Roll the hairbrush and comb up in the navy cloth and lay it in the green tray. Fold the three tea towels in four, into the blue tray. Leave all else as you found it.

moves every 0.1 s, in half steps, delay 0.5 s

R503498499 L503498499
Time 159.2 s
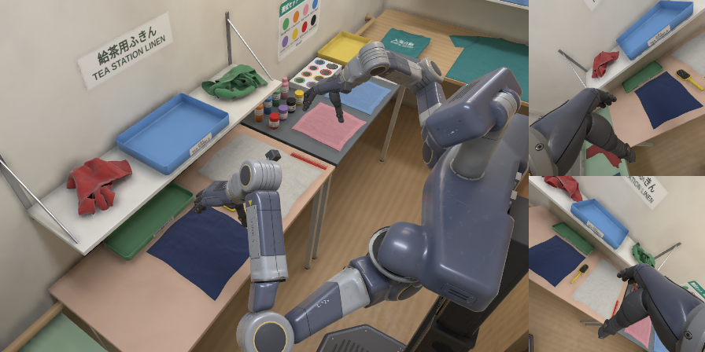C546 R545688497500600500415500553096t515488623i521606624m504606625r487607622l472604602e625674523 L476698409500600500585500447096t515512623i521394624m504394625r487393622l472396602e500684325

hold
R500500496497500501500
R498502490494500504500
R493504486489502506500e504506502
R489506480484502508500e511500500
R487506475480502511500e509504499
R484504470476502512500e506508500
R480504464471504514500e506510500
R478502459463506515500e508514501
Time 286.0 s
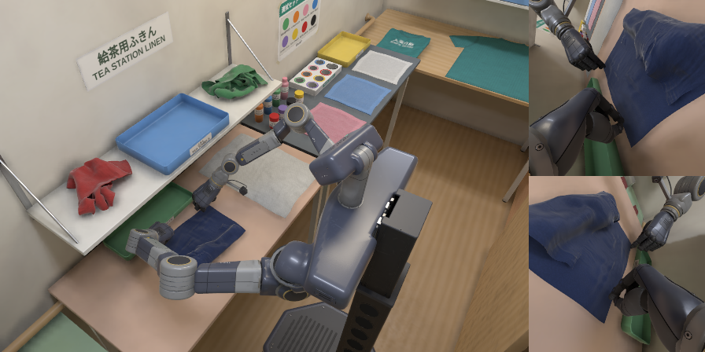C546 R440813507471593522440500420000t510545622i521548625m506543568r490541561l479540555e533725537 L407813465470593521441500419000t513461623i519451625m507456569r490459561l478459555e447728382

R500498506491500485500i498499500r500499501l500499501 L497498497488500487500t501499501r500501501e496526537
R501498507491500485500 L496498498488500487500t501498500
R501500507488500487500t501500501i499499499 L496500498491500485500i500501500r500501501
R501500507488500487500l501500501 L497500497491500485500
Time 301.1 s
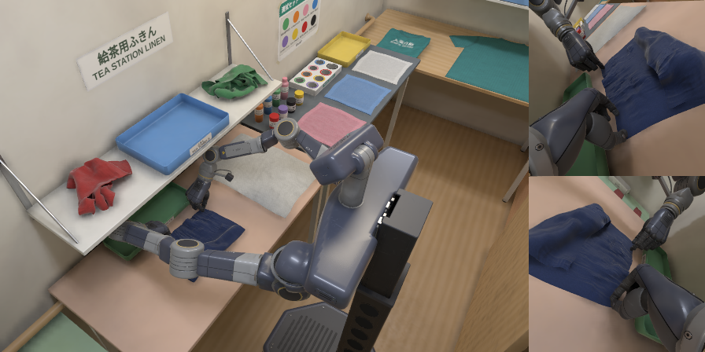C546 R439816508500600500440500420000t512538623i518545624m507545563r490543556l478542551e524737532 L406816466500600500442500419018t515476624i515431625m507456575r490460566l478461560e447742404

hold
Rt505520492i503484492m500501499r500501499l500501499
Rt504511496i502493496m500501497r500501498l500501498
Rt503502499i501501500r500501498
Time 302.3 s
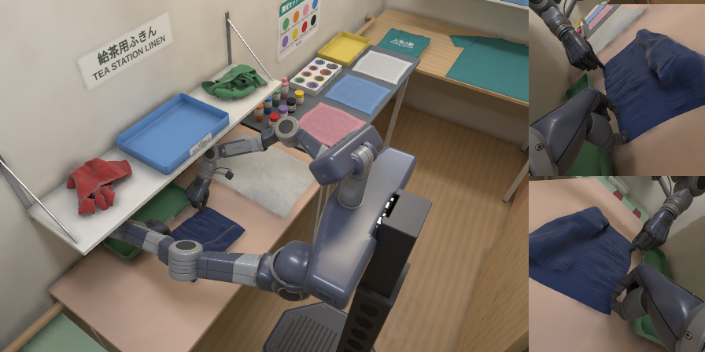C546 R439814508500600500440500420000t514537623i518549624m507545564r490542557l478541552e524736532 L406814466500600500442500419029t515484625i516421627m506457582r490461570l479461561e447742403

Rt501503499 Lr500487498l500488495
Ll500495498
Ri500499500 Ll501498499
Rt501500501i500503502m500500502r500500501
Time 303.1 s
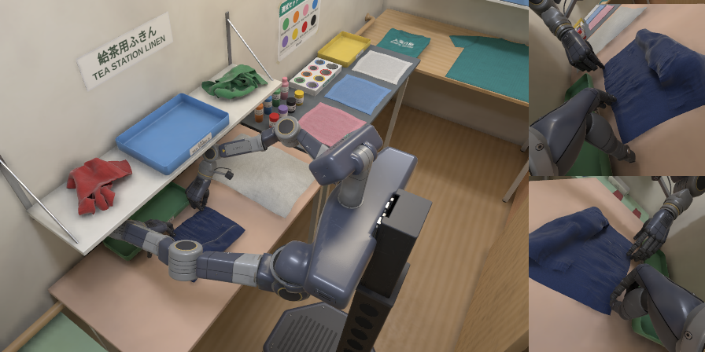C546 R439814508500600500440500420000t514538623i518549625m507544568r490542560l478540555e524736532 L406814466500600500442500419096t515512623i521395624m504394625r488393622l472397603e447742403

Rt501477496i503517497m499547514r496564527l491566527 Ll500501501
Ri501510497m500520501r501539503l495548505 Ll500499500
Ri500507498m500507499r501516498l498524493
Rl500509495
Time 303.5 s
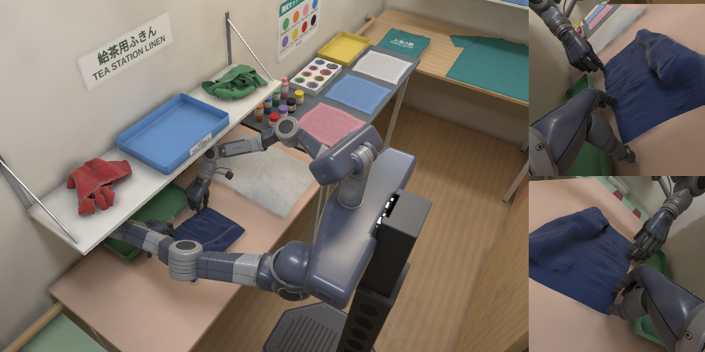C546 R439814508500600500440500420046t514511627i518585629m505558612r490540595l480535577e524736532 L406814466500600500442500419096t515512623i521395624m504394625r488393622l472396602e447742403

Rr500502499
hold
hold
hold
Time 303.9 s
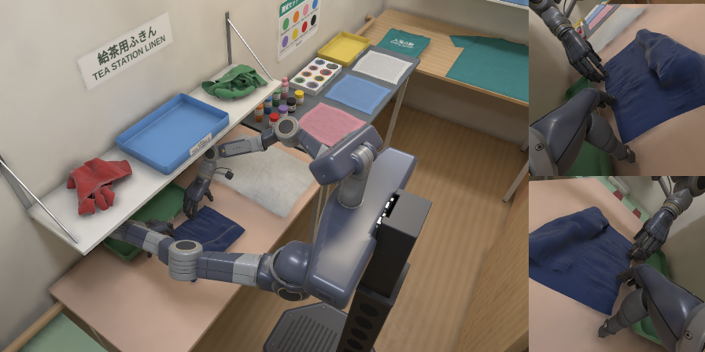C546 R439814508500600500440500420096t515488623i521606624m504606625r487606622l473600605e524736532 L406814466500600500442500419096t515512623i521395624m504394625r488393622l472397603e447742403

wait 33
Rt500507501i500497501m500496500r500496500l499496502 Lt500492502i500503501m500504500r500504500l500503502
Rt500516501i500489501m500488500r500487500l499489505 Lt500483502i500512501m500512500r500512500l500510505
Rt500515501i500489501m500487500r500487500l500488504 Lt500484501i500512501m500512500r500512500l500510505
Rt500512500i500489500m500488500r500488500l500487502 Lt500489500i500510499m500512500r500512500l500510504
Rt500512500i500490500m500488500r500487500l500489500 Lt500490499i500509499m500512500r500512500l500511502
Rt500513500i500489500m500488500r500487500 Lt500487500i500511500m500512500r500512500l500511501
Rt500512500i500490500m500488500r500488500l500498499 Lt500487500i500513500m500512500r500512500l500511500
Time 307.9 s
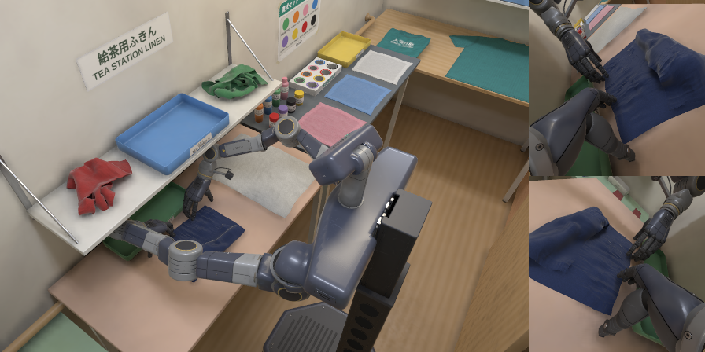C546 R439814508500600500440500420090t515496624i521600626m504601625r487601621l473595607e524736532 L406814466500600500442500419090t515504625i521400626m504399625r488399622l472401605e447742403

Rt500509500i500489500m500488500r500490500l500496500 Lt500490500i500512500m500512500r500512500l500504500
Rt500502500i500490500m500495500r500495500 Lt501497500i500502500m500501500r500505500l500502500
Rt500502500i500495500m500496500r500496500 Lt500501500i500502500m500502500r500502500l500501500
Rt500502499m500499500 Lt500498500i500503500m500502500r500502500l500504500
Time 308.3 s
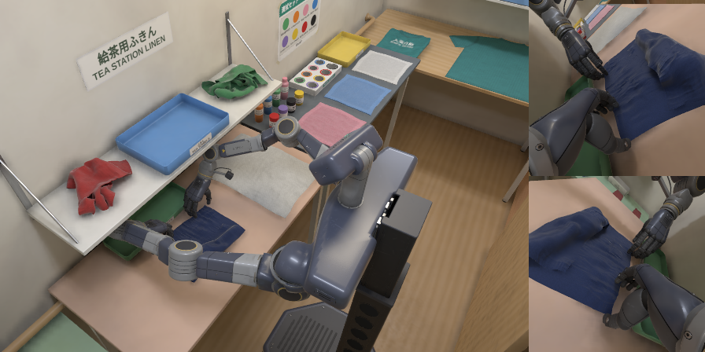C546 R439814508500600500440500420057t515513625i521585626m504584625r487583621l473579609e524736532 L406814466500600500442500419058t515488624i521415625m504415625r488415622l472417610e447742403

Rt500509498i500496499m500497499r500499500 Lt501488498i500509499m500506499
Rt500501500i500497500m500499500 Lt500499500i500501500m500501500
Rt500505500i500495499m500498500 Lt500492498i500504499m500503499
Rt500496501i500501500m500500501 Lt499505501i500498501m500501501
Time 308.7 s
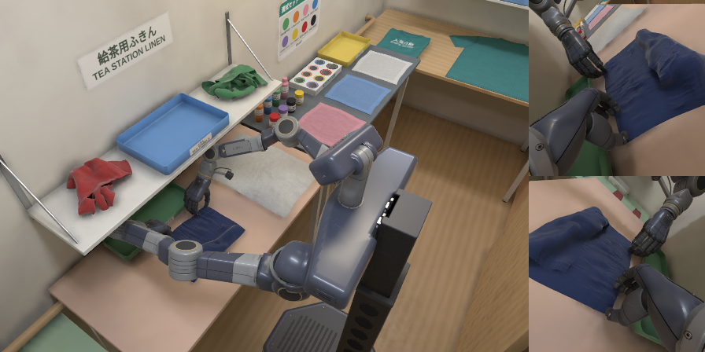C546 R439814508500600500440500420039t515520625i521574626m504574625r487574621l473575609e524736532 L406814466500600500442500419042t515481624i521423625m504422625r488424622l472422609e447742403

hold
R502500496 L503498497
hold
hold
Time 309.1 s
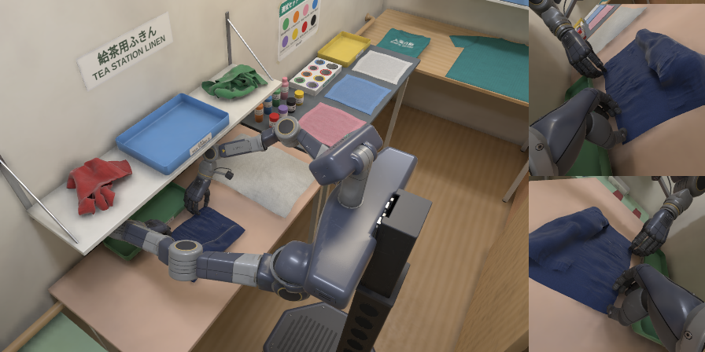C546 R439814508500600500440500420032t515524624i521570625m504572625r487573621l473575609e524736532 L406814466500600500442500419032t515475624i521429625m504427625r488427622l472425609e447742403

L505498498
hold
R503498499499500502500
hold
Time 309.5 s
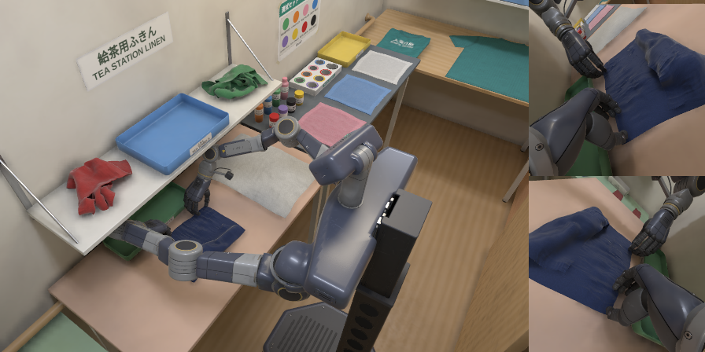C546 R438814508500600500440500420035t515521624i521572625m504572626r487573621l473575609e524736532 L406814465500600500442500419036t515478625i521427626m504428626r488427622l472425609e447742402

hold
R503500497
hold
L503498497
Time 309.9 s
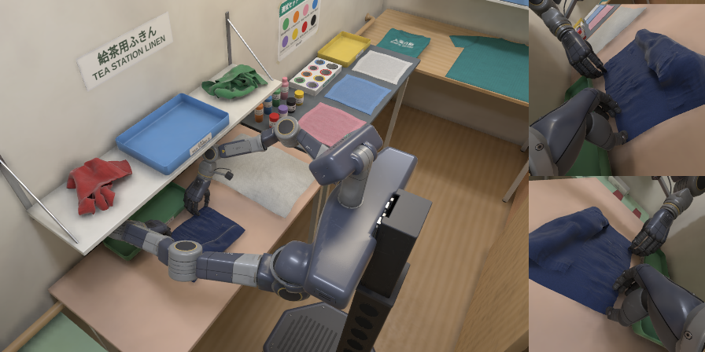C546 R438814508500600500440500420036t515521624i521572625m504572626r487573621l473575609e524736532 L406814465500600500442500419036t515479625i521427626m504428626r488427622l472425609e447742402

hold
hold
hold
hold
R501498498
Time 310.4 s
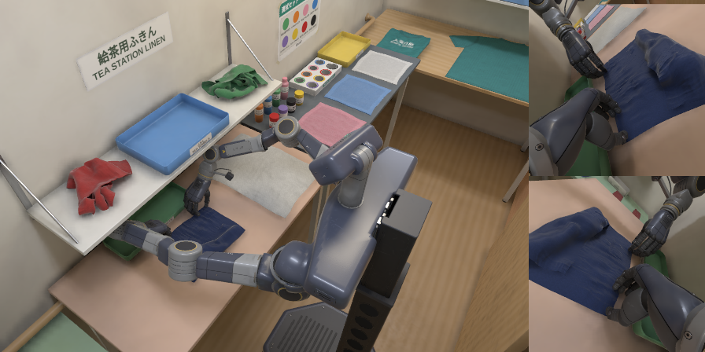C546 R439814507500600500440500420036t515521624i521572625m504572626r487573621l473575609e524736532 L406814465500600500442500419036t515479625i521427626m504428626r488427622l472425609e447742402

hold
R503500497
hold
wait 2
R503504499 L503506497502500501500
